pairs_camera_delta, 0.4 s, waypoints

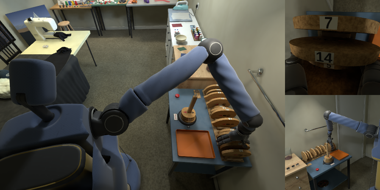R 655 348 959, 19 64 75, -98 6 19, 152, tips 0 -95 175, 15 94 176, -15 94 176. Base. Camera 1060, -5 -64 -77

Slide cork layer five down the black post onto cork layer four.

position x=+0 y=+0 z=+0 grip=-15 thumb thumb_x=+0 thumb_y=+11 thumb_z=+4 index index_x=+0 index_y=-10 index_z=+4 middle middle_x=+0 middle_y=-10 middle_z=+4 | base forward=+0 left=+0 turn_left=+0.0
